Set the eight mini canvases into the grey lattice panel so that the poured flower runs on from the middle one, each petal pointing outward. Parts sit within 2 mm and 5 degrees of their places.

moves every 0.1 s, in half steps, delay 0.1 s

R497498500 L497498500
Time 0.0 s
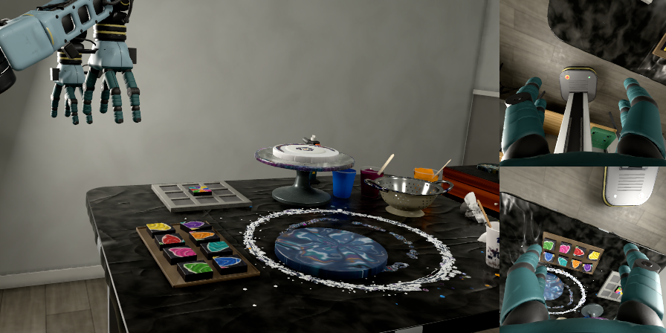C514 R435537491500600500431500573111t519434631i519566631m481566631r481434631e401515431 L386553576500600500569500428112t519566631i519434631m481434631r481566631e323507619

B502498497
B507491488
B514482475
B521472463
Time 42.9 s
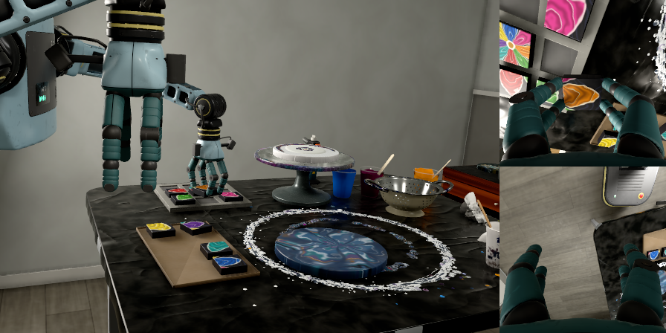C514 R471537385500600500486500599111t519434631i519566631m481566631r481434631e409515356 L476598583500600500558500419051t519533631i519466631m481466631r481534631e406520606

L495522555501536499500i500512499
L497518527500520500500
L498514511
hold
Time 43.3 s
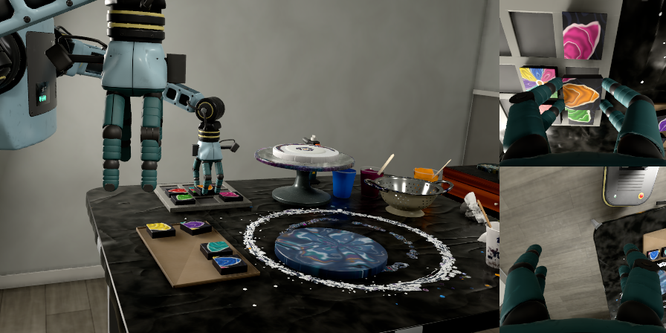C514 R471537385500600500486500599111t519434631i519566631m481566631r481434631e409515356 L476601592500600500540500408051t519533631i519466631m481466631r481534631e405521606

hold
L499502499501500499500
hold
hold
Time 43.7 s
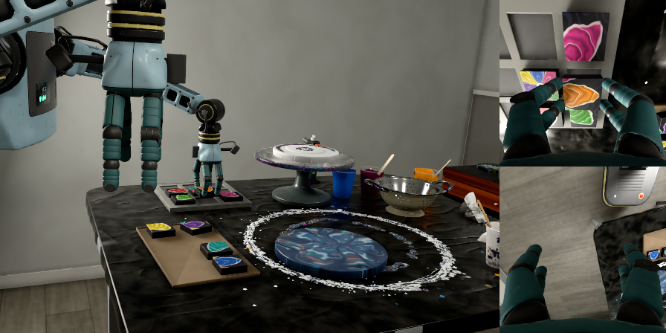C514 R471537385500600500486500599111t519434631i519566631m481566631r481434631e409515356 L476602593500600500539500408051t519533631i519466631m481466631r481534631e405521606

hold
L497498500
hold
L500502500
L501508499
L503514500
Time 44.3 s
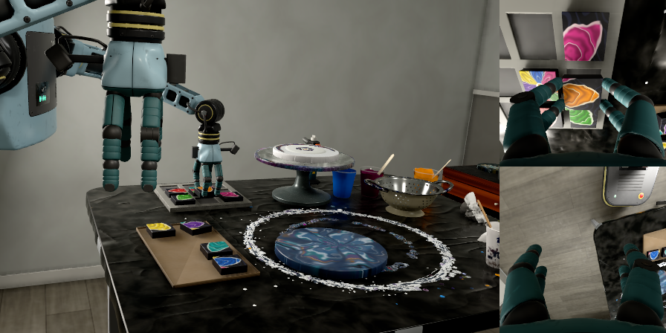C514 R471537385500600500486500599111t519434631i519566631m481566631r481434631e409515356 L476603592500600500539500408051t519533631i519466631m481466631r481534631e405521606

L501518499500502500500
L501520499
L500518500
L500514500
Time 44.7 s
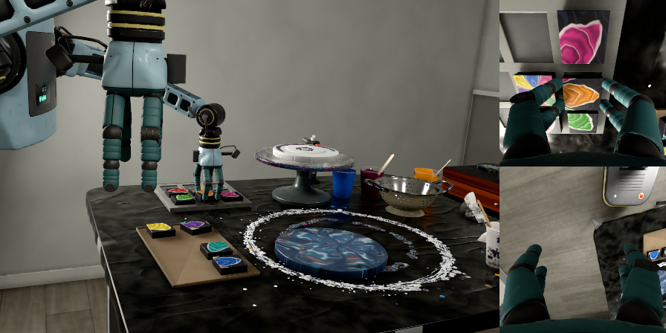C514 R471537385500600500486500599111t519434631i519566631m481566631r481434631e409515356 L476606592500600500538500408051t519533631i519466631m481466631r481534631e407522606

hold
L499506499
hold
hold
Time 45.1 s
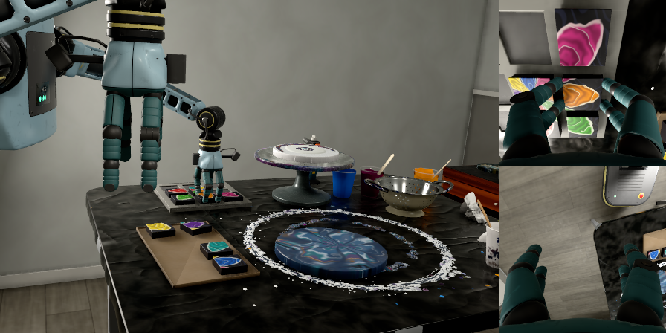C514 R471537385500600500486500599111t519434631i519566631m481566631r481434631e409515356 L477607592500600500538500408051t519533631i519466631m481466631r481533631e407523605

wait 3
Lt500497499i500505499m500505499r500494499
Lt500499500i500499500m500500501r500500501
Lt500502500i500498500m500498500r500502500
Lt500503500i500497500m500497500r500503500
Li500498500
hold
L499496501
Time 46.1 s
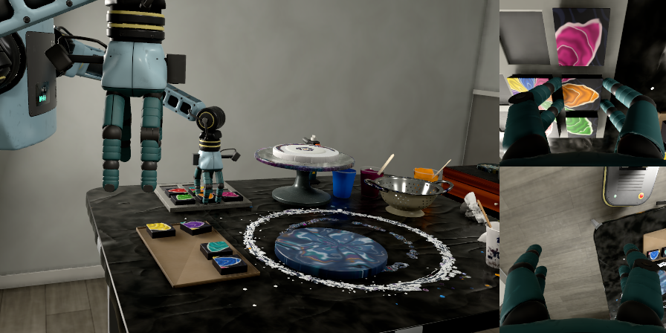C514 R471537385500600500486500599111t519434631i519566631m481566631r481434631e409515356 L477607592500600500538500408057t519536630i519463631m481464631r481536631e407523605

L497490500r500501500
L497478500
L499466499i500499500
L500456494
